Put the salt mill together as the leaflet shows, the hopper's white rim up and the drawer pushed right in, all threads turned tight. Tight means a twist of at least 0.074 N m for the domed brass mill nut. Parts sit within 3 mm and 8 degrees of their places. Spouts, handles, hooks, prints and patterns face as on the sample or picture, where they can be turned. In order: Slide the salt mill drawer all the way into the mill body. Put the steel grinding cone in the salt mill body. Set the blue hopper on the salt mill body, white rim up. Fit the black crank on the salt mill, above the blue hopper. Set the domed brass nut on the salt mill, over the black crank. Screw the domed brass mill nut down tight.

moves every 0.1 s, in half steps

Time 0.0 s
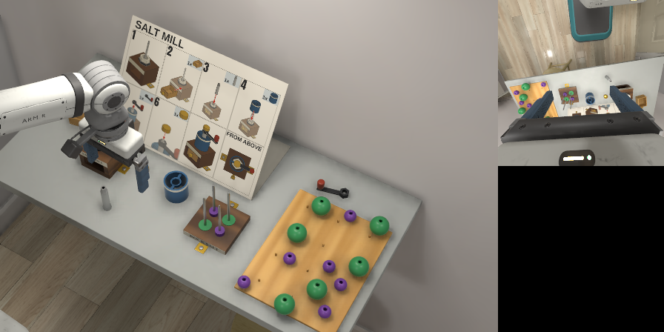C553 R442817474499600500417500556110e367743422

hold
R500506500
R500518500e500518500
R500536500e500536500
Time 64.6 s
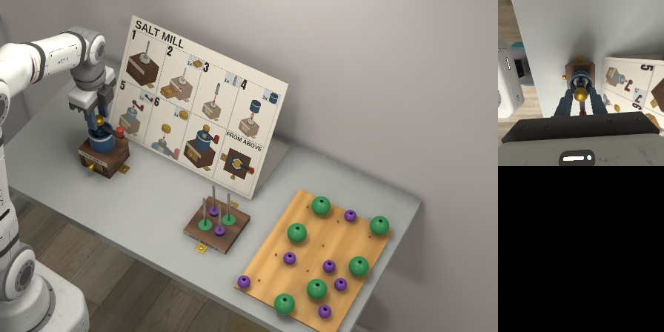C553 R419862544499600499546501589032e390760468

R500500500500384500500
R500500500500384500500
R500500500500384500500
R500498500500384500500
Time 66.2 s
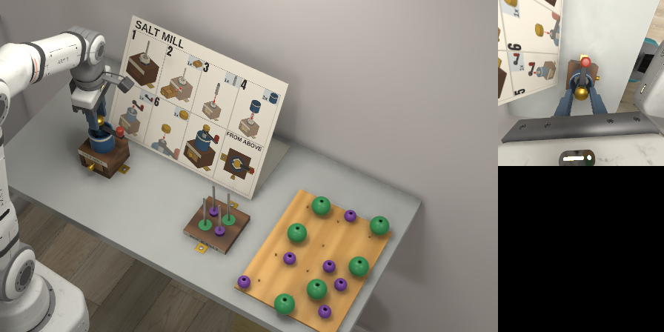C553 R419862544499600500482499402032e390760468

R502500499500384500500
R501500502500382500500
R500500500500388500500
R500500500500410500500
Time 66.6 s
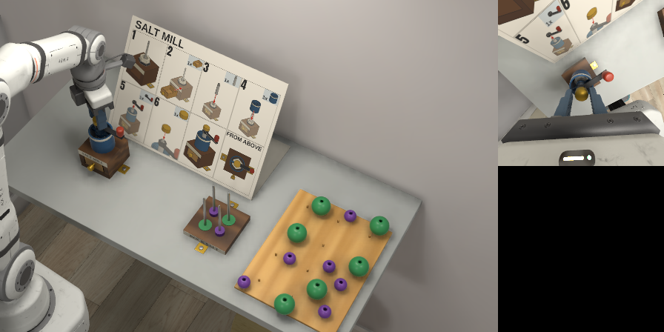C553 R419862544499600499559500419032e390760468

R500500500500438500485
R500498500500462500500
R500498500500478500500
hold
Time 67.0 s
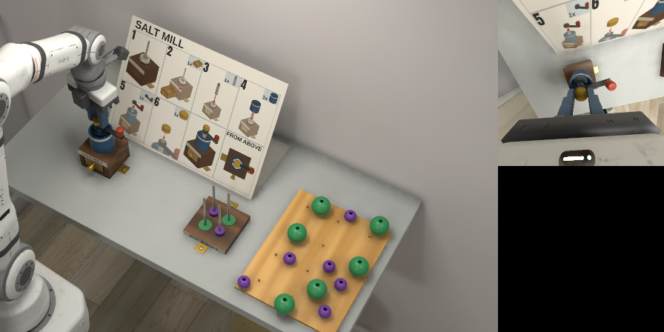C553 R419862544499600499578500437024e390760468

R498500501
hold
R498500501501500502493
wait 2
R498500501500546500500
R498500501500592500500
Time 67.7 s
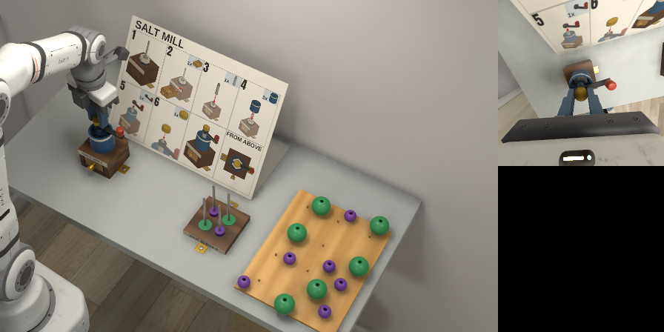C553 R419862544499600499571500429024e390760468

R498500501500612500500
R498500501500614500500
R498500501500614500500
R498500501500614500500
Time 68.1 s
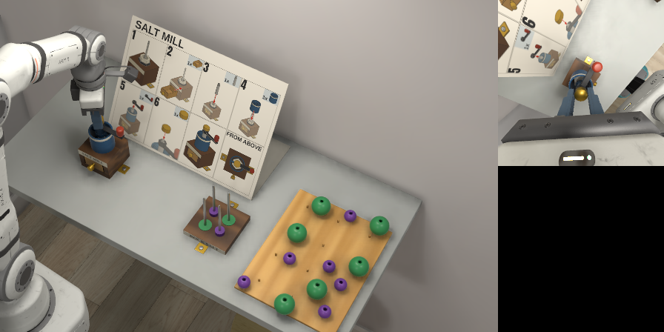C553 R419862544499600499499499400024e390760468

R498500501500614500500
R498500501500616500500
R498500501500616500500
R498500501500614500500
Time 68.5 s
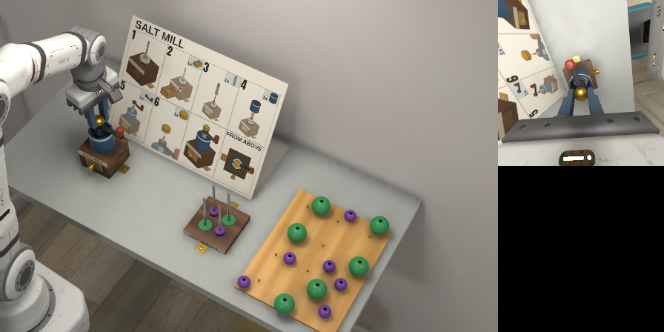C553 R419862544499600499426499432024e390760468

R498500501500614500500
R498498501500614500500
R498498501500614500500
R498498501500614500500
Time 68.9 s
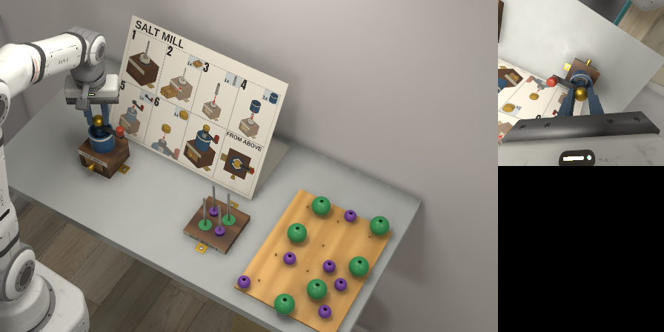C553 R419862544499600500400499506024e390760468

R500498503498616501500
R500498503498616501500
R500498503500614500500
R500498503500614500500
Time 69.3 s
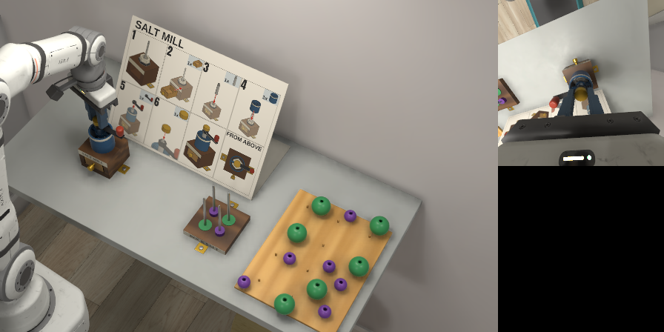C553 R419862544499600499436500577024e390760468

R500498503500614500500
R500498503500614500500
R500498503500614500500
R498498501500616500500
